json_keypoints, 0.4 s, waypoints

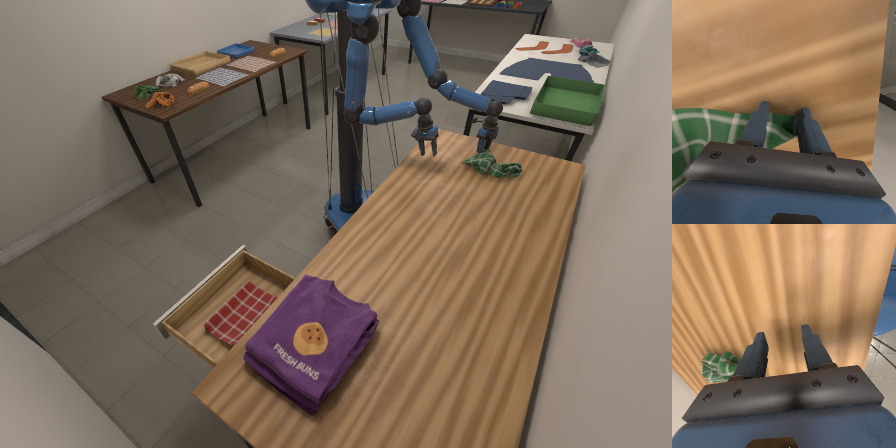R 394 -135 912, 26 0 -97, -97 0 -26, 48. L 583 194 814, 1 0 -100, 49 87 0, 42. Base. Camera 813 -1556 1798, -41 60 -68, 84 54 -4
{"right": {"points": [363.0, -135.1, 1027.6, 427.0, -135.1, 920.6, 361.5, -134.7, 902.9]}, "left": {"points": [582.3, 194.5, 933.5, 598.3, 221.0, 813.5, 567.8, 167.2, 813.5]}, "base": [0.0, 0.0, 0.000]}

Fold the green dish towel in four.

{"right": {"points": [363.8, -135.1, 1027.7, 427.7, -135.0, 920.6, 362.2, -134.7, 903.0]}, "left": {"points": [582.4, 195.7, 929.5, 595.9, 220.0, 809.5, 568.1, 171.6, 809.5]}, "base": [0.4, 0.2, 0.000]}
